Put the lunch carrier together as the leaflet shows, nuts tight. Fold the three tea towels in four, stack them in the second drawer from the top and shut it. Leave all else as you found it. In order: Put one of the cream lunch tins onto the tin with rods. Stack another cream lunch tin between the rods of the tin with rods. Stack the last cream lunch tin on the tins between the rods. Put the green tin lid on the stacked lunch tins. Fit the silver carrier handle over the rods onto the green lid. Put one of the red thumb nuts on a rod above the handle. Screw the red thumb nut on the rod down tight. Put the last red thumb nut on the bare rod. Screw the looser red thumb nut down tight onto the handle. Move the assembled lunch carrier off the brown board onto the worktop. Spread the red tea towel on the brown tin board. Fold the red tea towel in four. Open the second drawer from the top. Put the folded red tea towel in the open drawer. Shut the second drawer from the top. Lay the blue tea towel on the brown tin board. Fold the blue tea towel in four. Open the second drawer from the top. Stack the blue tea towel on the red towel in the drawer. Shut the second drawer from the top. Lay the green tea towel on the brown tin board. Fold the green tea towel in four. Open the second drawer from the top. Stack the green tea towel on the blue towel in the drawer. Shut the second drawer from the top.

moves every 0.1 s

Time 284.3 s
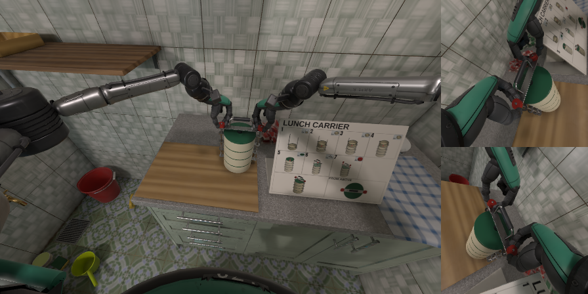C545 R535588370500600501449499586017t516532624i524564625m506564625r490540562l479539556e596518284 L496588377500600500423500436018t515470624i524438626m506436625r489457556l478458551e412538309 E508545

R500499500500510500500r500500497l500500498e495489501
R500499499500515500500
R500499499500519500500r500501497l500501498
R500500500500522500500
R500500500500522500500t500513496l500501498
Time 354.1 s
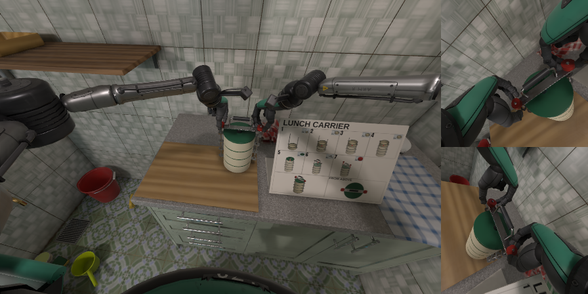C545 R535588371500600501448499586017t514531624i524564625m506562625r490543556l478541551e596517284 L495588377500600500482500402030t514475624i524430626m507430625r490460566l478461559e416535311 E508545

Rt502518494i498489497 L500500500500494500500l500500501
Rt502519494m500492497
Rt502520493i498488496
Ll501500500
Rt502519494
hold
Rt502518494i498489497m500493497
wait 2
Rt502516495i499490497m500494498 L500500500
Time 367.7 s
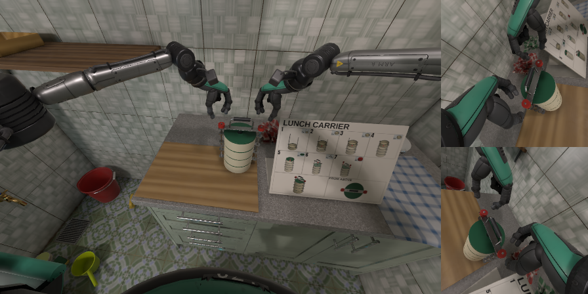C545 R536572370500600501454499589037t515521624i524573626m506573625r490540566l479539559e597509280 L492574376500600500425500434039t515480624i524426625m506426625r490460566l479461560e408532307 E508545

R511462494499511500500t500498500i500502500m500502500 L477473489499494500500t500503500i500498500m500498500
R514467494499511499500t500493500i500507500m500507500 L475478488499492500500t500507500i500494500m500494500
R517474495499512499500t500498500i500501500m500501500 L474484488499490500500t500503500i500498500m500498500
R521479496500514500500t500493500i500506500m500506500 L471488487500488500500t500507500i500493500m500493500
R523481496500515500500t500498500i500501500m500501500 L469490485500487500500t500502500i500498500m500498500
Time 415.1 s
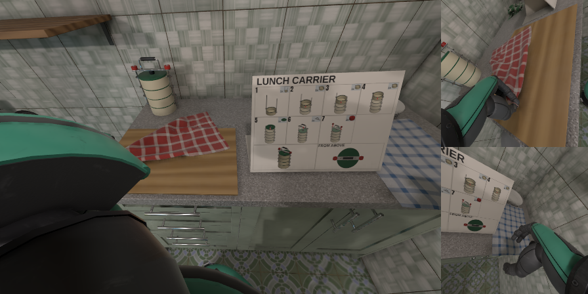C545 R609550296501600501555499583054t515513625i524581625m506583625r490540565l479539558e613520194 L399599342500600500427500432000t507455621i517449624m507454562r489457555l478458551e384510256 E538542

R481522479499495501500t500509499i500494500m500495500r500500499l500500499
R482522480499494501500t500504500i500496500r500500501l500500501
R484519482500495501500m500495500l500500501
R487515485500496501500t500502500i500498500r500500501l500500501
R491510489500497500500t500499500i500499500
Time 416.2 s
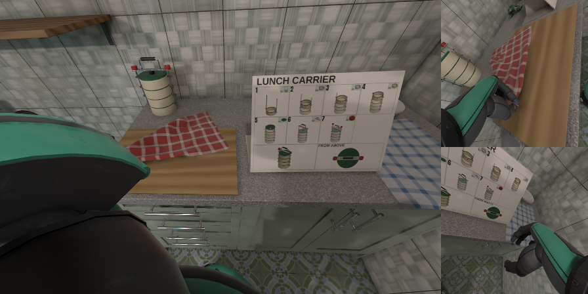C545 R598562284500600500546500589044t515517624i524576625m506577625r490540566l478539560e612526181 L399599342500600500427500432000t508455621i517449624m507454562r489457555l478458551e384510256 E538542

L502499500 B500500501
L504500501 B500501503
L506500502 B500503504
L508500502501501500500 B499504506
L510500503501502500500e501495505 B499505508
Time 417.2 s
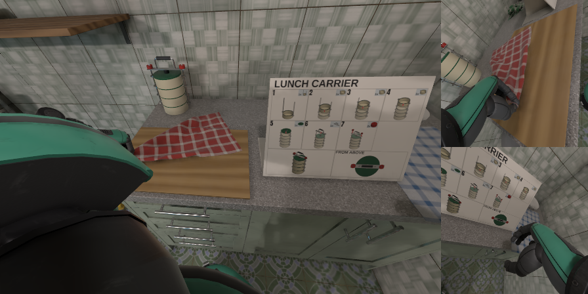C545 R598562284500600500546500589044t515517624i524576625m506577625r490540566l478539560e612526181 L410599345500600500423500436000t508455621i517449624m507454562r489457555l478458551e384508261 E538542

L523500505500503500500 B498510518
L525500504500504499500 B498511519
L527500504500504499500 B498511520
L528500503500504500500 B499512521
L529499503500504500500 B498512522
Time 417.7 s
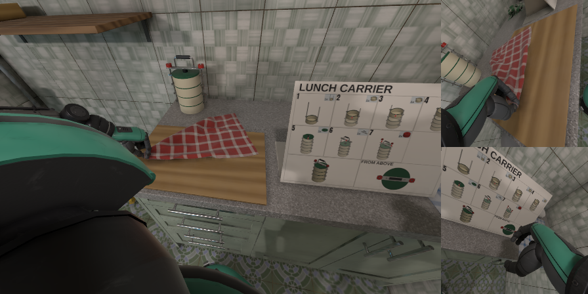C545 R598562284500600500546500589044t515517624i524576625m506577625r490540566l478539560e612526180 L426599348500600500418500442000t508455621i517449624m507454562r489457555l478458551e386507269 E538542

L530499503500505500500 B498512522
L532500503500505499500 B498513523
L532500502500505499500e505495521 B498514524
L532500502500505500500e507493523 B498513524
L532500501500504500500e506496521 B498513524
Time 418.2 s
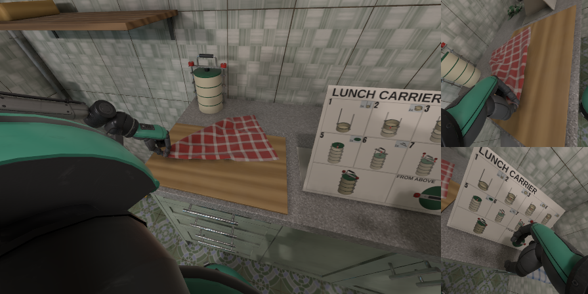C545 R598562284500600500546500589044t515517624i524576625m506577625r490540566l478539560e613526180 L443599349500600500413500450000t508455621i517449624m507454562r489457555l478458551e388504279 E538542

L534499500500504500500e506498521 B498514525
L533499500500505500500e507498522 B497514525
L532500499500505499500e508498522 B497513524
L531500498501505499500e509499522 B498513524
L531499498501505500500e509499521 B498513523
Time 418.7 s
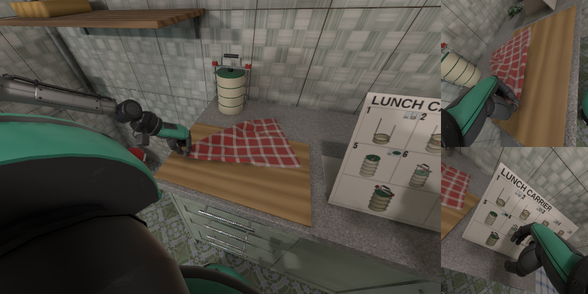C545 R598562284500600500546500589044t515517624i524576625m506577625r490540566l478539560e613526180 L461599350500600500409500458000t508455621i517449624m507454562r489457555l478458551e392503292 E538542

L531499498500504500500 B498513523
L530500497500504499500 B498512522
L528500497500504499500 B499511521
L526500496500504500500 B498511520
L525499496500504500500 B498511519
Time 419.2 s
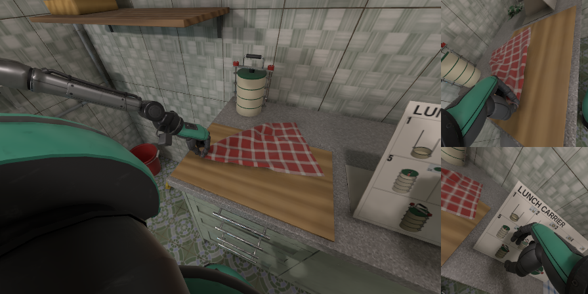C545 R598562284500600500546500589044t515517624i524576625m506577625r490540566l478539560e612526180 L476599348500600500406500466000t508455621i517449624m507454562r489457555l478458551e397503302 E538542

L523499496500503499500 B498510518
L521500497500503499500 B499509516
L520500497500503500500e508503514 B499508515
L518499497500503500500 B499507513
L515499497 B499507512
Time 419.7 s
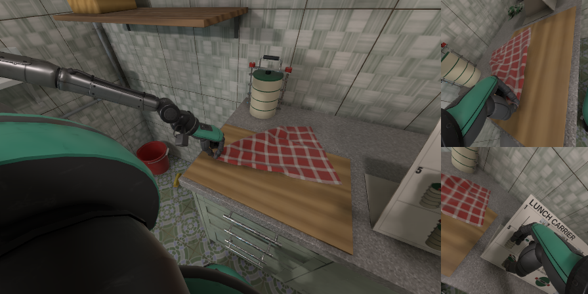C545 R598562284500600500546500589044t515517624i524576625m506577625r490540566l478539560e612526181 L487599347500600500404500471000t508455621i517449624m507454562r489457555l478458551e401506309 E538542

L513500496500502500500 B499506510
L510500497 B499505509
L508499498500501499500 B500503507
L506499498 B500502505
L504499499500501500500 B500501502
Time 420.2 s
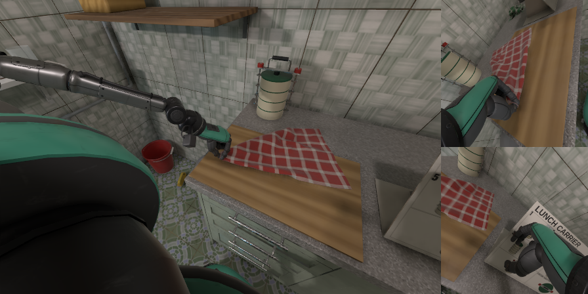C545 R598562284500600500546500589044t515517624i524576625m506577625r490540566l478539560e612526181 L492599346501600500404501473000t508455621i517449624m507454562r489457555l478458551e402509312 E538542

L502500499
hold
L500500500
hold
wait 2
E490499
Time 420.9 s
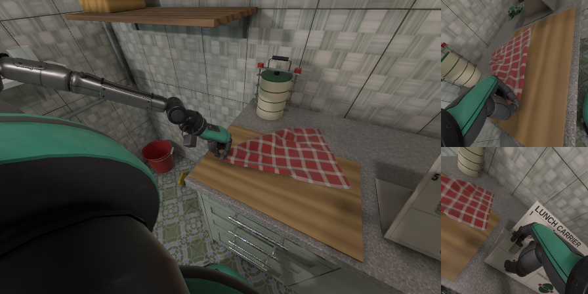C545 R598562284500600500546500589044t515517624i524576625m506577625r490540566l478539560e612526181 L492599346501600500404501473000t508455621i517449624m507454562r489457555l478458551e401510313 E538542

E465498
E432496
E402495
E386494
E390495
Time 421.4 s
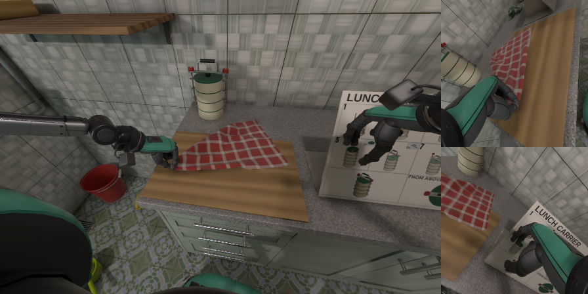C544 R568563320500600500506500600044t515517624i524576625m506577625r490540566l478539560e623526232 L446600333501600500423501436000t508455621i517449624m507454562r489457555l478458551e377510266 E514541

E413496
hold
hold
hold
hold
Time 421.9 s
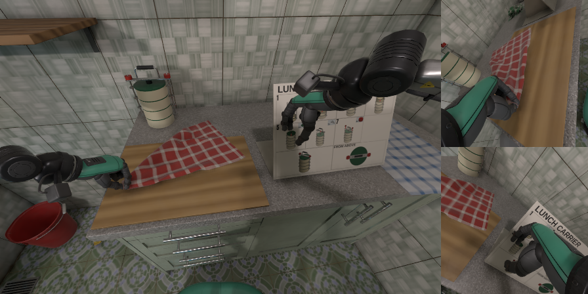C544 R545563334500600500483500598044t515517624i524576625m506577625r490540566l478539560e619526262 L424600318501600500440501420000t508455621i517449624m507454562r489457555l478458551e372510237 E500540

hold
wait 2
R497501500 L500497500500499500500
R493502501500499500500t500501500 L500494500500497500500
R487505503500498500500t499500500 L500490500500495500500
R481508504501497500500t499500500 L500485500500492500500
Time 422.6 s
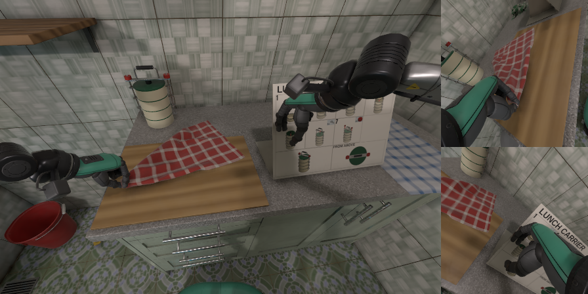C544 R541565335500600500481500598044t515517624i524576625m506577625r490540566l478539560e618526265 L424597318501600500445501417000t508455621i517449624m507454562r489457555l478458551e373507236 E500540

R476510505501497500500t500505500i500498500m500498500l501500499 L500481500499490500500
R472511506501497501500t500501500i500499500l501500500 L501478500499489500500
R471511507501497501500t501504500i500498500 L501477501500489501500
R471511506501496500500t500499500i500501500r500500501 L500478501500489501500
R471512506501496500500i500499500 L500480500499490500500
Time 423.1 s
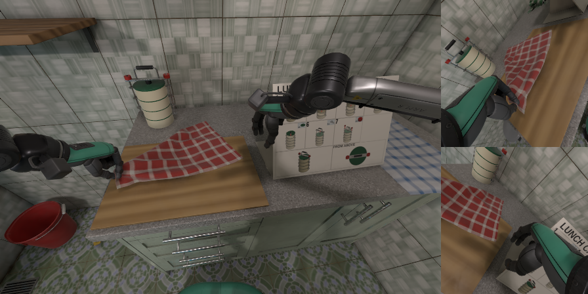C544 R527570338500600501475499597039t515520624i524575625m506575625r490540566l479539559e610527276 L424586319500600500461500408000t508455621i517449624m507454562r489457555l478458551e379494234 E500540

R472512506502496500500t500499500i500501500 L500483500499491500500
R474514508502496501500i500499500m500499500 L500488500500494500500
R477517510501496501500t500501500i500499500e485504516 L500492500500496500500
R483521513500496500500t500504500m500499500r500500499e488505513
R489524515501496500500t500501500m500499500e491508509
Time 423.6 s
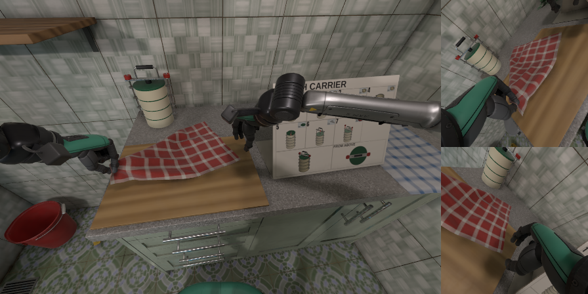C544 R514580344499600503467497594038t515521624i524574625m506574625r490540566l479539560e602529286 L424580319500600500471500404000t508455621i517449624m507454562r489457555l478458551e381490231 E500540

R493526516501496500500t500503500i500499500m500498500
R496525517500496501500t500507499i500496500m500496499r500501498l500500498
R497524515500496501500t500501500i500501500m501500500r500500501l500499500 L500500500
R497519513501497500500t500498500i500499500m501500500r500500501l500500501
R498513509501498500500l500500501
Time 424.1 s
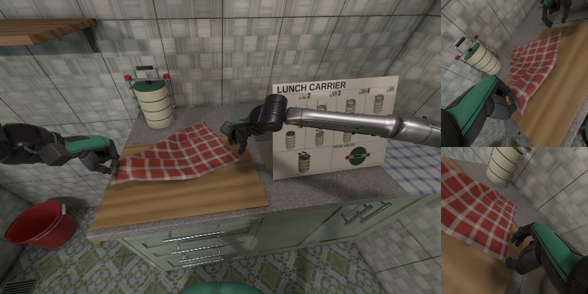C544 R511593353499600503461497592034t515523624i524573625m507572625r490540566l479539560e598535289 L424580319500600500470500404000t508455621i517449624m507454562r489457555l478458551e381491231 E500540

R499508505i500499500
R500504502500499500500
hold
hold
hold
R499501500500499500500
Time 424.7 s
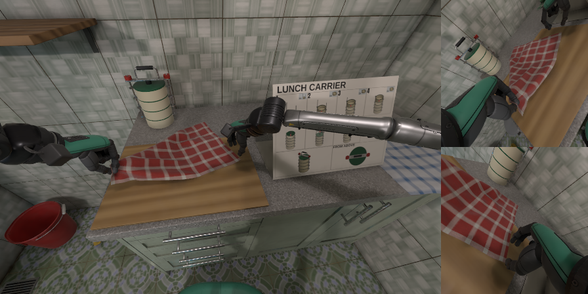C544 R511594353499600503460497591036t515521624i524572625m507572625r490540566l479539560e597536290 L424580319500600500470500404000t508455621i517449624m507454562r489457555l478458551e381491231 E500540

R498504501500498500500t500501500i500499500m499499500
R497508502500497500500t500504500r500500499
R495512502501495500500t500502500m500498500r500500499
R494515502501493501500t500503500i500499500m500499500
R495515503501493501500t501508498i500496499m500496499r500500498l500500498
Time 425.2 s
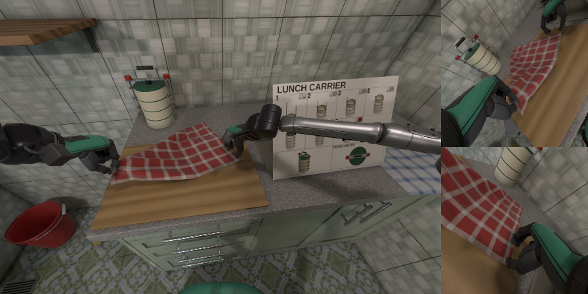C544 R509600355498600504451496587031t515524624i523571625m506571625r490540566l479539559e596538291 L424580319500600500470500404000t508455621i517449624m507454562r489457555l478458551e381491231 E500540

R497512502500495500500t500499500i500499500m500500501r500500501l501500500
R499509501500498500500r500500501
R499506500m500501501l500500501
R500506500
R500505500
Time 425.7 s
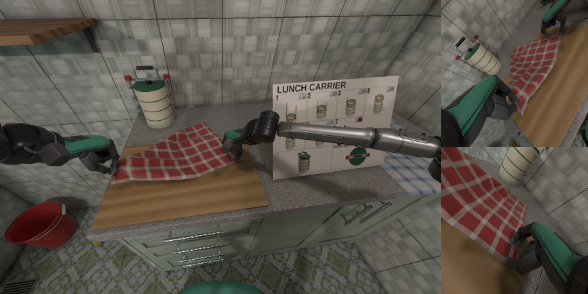C544 R508604355498600504449496586031t515523624i523570625m506570626r490540566l478539559e595540291 L424580319500600500470500404000t508455621i517449624m507454562r489457555l478458551e381491231 E500540

R500504500
R500504499
hold
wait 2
Rt501501501i500499501m500498500
Rt501505500i500499500m500497499r500500499
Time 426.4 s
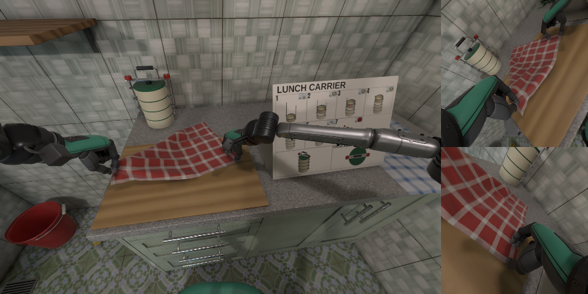C544 R508605355498600504449496586031t514524624i524570626m506569626r490540566l478539560e594541291 L424580319500600500470500404000t508455621i517449624m507454562r489457555l478458551e381491232 E500540

Rt502511498i500495499m500494498r500500497l501500498
Rt501501500i500499500m500500499r500501500l501500500
R500504501t501500500i500498500m500500501r500500501
Rt501504499i500501500m500500501l500500501
Rt501502500i500499500m500500501
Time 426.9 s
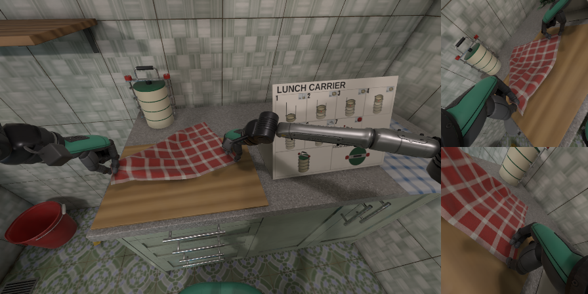C544 R508605355498600504449496586028t514524624i523567625m506566625r490540566l479539559e594541291 L424580319500600500470500404000t508455621i517449624m507454562r489457555l478458551e381491232 E500540

Rt501506499i500498500m500499499
Rt502512498i500495499m500496498r500500497l500500498
Rt502517496i499493498m500494497l501500497
Rm500495498r500500497
Rt501497501i500502501m500502502r500500502l500500502
Rt500499501i500502501m500501502r500500502l500500502
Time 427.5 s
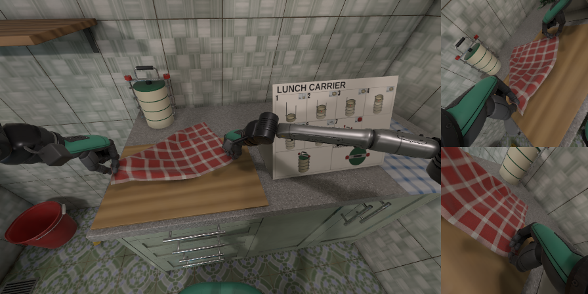C544 R508606355498600504449496586010t515536622i523561624m506562623r490540563l479539557e594541291 L424580319500600500470500404000t508455621i517449624m507454562r489457555l478458551e381491232 E500540

Rt501502500i500499500m500498500r500501498l500501499
Rm500497499r500500497
Rt501508498i500495499m500495498r500500497
Rm500497499r500500497l501501498
Rt501513496i499494499m500494498l500501498
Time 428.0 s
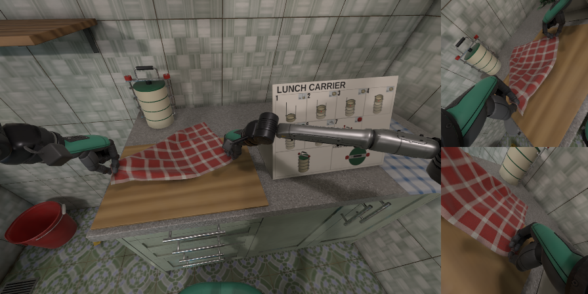C544 R508606355498600504449496586005t516538622i523558624m506558623r490540561l479540556e594541291 L424580319500600500470500404000t508455621i517449624m507454562r489457555l478458551e381491232 E500540

Rt501512496i499494499m500495499r500500497l500500498
Rt502520491i499489496m499491496r500501497l500500498
Rt503525487i498486494m499488494l500501498
Rt504524487i498485494m499487494l500501498
Rr499501498l500501498
